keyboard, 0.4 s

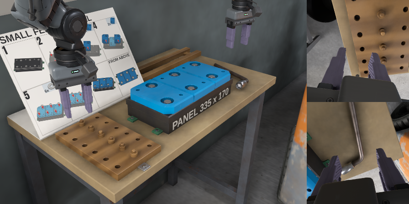R 298 400 1161, -1 100 0, 86 0 52, 60. L -187 399 693, 0 100 0, 89 0 46, 40. Base. Camera 511, -1 48 88, 100 1 0

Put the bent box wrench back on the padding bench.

R> a1 r3 w1
